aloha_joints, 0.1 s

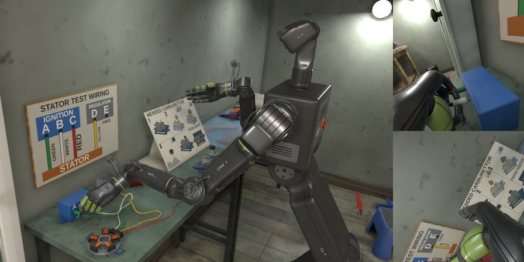R joints 41 16 -34 142 2 -99 139, 469 -58 1188, 68 73 -7, 66 -66 -36, 96, tips 15 -12 123, 21 106 124, 4 106 125, -13 107 122, -28 104 102. L joints 33 16 -19 60 -36 -78 112, 606 427 808, 41 30 -86, 4 -95 -31, 1, tips 16 -35 106, 18 -57 108, 7 -45 63, -10 -42 56, -22 -41 51. Torso joints 450. Base. Camera -193 1130 1511, 44 -83 -35, -87 -49 6
[0.584, 0.285, -0.339, 1.042, -0.625, -1.362, 1.957, 0.01, 0.016, -0.035, 0.106, 0.018, -0.057, 0.108, 0.007, -0.045, 0.063, -0.010, -0.042, 0.056, -0.022, -0.041, 0.051, 0.709, 0.277, -0.597, 2.472, 0.031, -1.735, 2.418, 1.00, 0.015, -0.012, 0.123, 0.021, 0.106, 0.124, 0.004, 0.106, 0.125, -0.013, 0.107, 0.122, -0.028, 0.104, 0.102, 0.450, 0.000, 0.000, 0.000]

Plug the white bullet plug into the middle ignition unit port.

[0.594, 0.275, -0.342, 1.032, -0.630, -1.364, 1.958, 0.00, 0.021, -0.051, 0.096, 0.021, -0.042, 0.099, 0.007, -0.045, 0.064, -0.010, -0.042, 0.057, -0.022, -0.042, 0.051, 0.708, 0.277, -0.597, 2.471, 0.031, -1.733, 2.418, 1.00, 0.015, -0.012, 0.123, 0.021, 0.106, 0.124, 0.004, 0.106, 0.125, -0.013, 0.107, 0.122, -0.028, 0.104, 0.102, 0.450, 0.000, 0.000, -0.001]
